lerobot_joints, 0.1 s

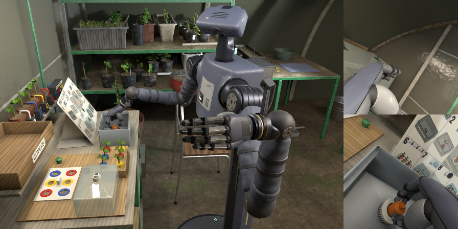R joints -5 41 9 110 31 -71 19, 476 -426 68, 0 0 -100, 98 -21 0, 20, tips 15 29 124, 24 63 125, 7 64 125, -10 41 57, -21 41 52. L joints 9 39 72 132 73 -79 61, 360 487 530, 86 -49 -13, -50 -79 -36, 96, tips 15 12 123, 21 -106 124, 4 -106 125, -13 -107 122, -28 -104 102. Torso joints 761. Base. Camera 564 1028 828, -25 -87 -43, -96 27 0
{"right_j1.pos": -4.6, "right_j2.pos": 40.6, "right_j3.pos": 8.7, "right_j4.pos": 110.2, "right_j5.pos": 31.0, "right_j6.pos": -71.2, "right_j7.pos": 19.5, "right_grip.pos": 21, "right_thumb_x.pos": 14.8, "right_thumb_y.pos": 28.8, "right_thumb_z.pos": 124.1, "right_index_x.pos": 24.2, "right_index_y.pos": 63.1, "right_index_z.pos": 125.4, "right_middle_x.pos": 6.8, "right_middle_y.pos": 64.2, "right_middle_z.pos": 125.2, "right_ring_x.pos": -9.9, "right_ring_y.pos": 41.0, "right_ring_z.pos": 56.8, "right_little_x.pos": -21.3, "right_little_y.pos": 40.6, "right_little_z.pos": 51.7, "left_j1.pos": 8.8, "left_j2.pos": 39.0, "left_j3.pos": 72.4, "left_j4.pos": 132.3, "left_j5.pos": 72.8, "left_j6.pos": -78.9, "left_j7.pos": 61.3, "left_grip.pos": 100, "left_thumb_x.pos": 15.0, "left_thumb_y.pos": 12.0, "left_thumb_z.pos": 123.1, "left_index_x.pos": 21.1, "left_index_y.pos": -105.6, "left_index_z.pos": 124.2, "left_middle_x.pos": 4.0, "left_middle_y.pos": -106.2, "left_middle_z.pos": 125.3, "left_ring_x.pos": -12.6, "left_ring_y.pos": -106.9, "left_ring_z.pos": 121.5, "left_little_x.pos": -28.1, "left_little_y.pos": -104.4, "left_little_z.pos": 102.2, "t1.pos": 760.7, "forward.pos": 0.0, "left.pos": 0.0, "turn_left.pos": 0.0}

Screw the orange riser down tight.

{"right_j1.pos": 0.9, "right_j2.pos": 31.6, "right_j3.pos": 5.5, "right_j4.pos": 112.0, "right_j5.pos": 8.1, "right_j6.pos": -85.9, "right_j7.pos": 42.3, "right_grip.pos": 5, "right_thumb_x.pos": 17.0, "right_thumb_y.pos": 48.4, "right_thumb_z.pos": 118.1, "right_index_x.pos": 21.8, "right_index_y.pos": 52.1, "right_index_z.pos": 122.3, "right_middle_x.pos": 6.0, "right_middle_y.pos": 54.7, "right_middle_z.pos": 121.6, "right_ring_x.pos": -10.4, "right_ring_y.pos": 41.5, "right_ring_z.pos": 56.1, "right_little_x.pos": -21.0, "right_little_y.pos": 41.0, "right_little_z.pos": 50.9, "left_j1.pos": 8.8, "left_j2.pos": 39.0, "left_j3.pos": 72.3, "left_j4.pos": 132.5, "left_j5.pos": 72.7, "left_j6.pos": -78.8, "left_j7.pos": 61.4, "left_grip.pos": 100, "left_thumb_x.pos": 15.0, "left_thumb_y.pos": 12.0, "left_thumb_z.pos": 123.1, "left_index_x.pos": 21.1, "left_index_y.pos": -105.6, "left_index_z.pos": 124.2, "left_middle_x.pos": 4.0, "left_middle_y.pos": -106.2, "left_middle_z.pos": 125.3, "left_ring_x.pos": -12.6, "left_ring_y.pos": -106.9, "left_ring_z.pos": 121.5, "left_little_x.pos": -28.2, "left_little_y.pos": -104.4, "left_little_z.pos": 102.2, "t1.pos": 760.8, "forward.pos": -0.1, "left.pos": 0.0, "turn_left.pos": 0.0}
